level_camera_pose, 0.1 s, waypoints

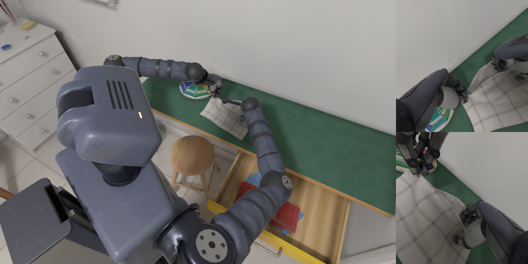R 181 794 689, -5 100 8, 34 -6 94, 40, tips 14 19 125, 22 74 125, 4 74 125, -13 75 122, -28 77 109. L 53 722 762, 8 100 0, -62 5 -78, 0, tips 15 -37 125, 22 -50 126, 4 -49 125, -13 -47 121, -28 -49 109. Base. Camera 1643, -4 80 60, 100 5 0
R545698422495600508534494594040t500500500i500500500m500500500r500500500l500500500 L513681440508600500438505422000t500500500i500500500m500500500r500500500l500500500 B500500500

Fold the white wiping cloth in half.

R545699422495600508534494594039 Lt502486495i499508497m500502499l500499500
